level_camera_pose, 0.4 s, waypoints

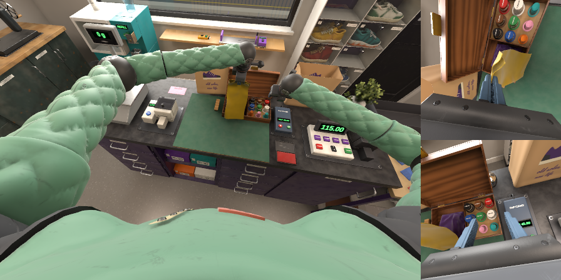R 366 604 656, 11 82 56, 98 0 -20, 59. L 159 558 721, 6 94 34, -18 35 -92, 3. Base. Head 0 58. Camera 1679, 0 85 52, 100 0 0
R591651414511582556598500480059 L540640430506594534482535408003 B500500500 E500500

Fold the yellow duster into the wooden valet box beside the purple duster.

L541643437506594534482534408002
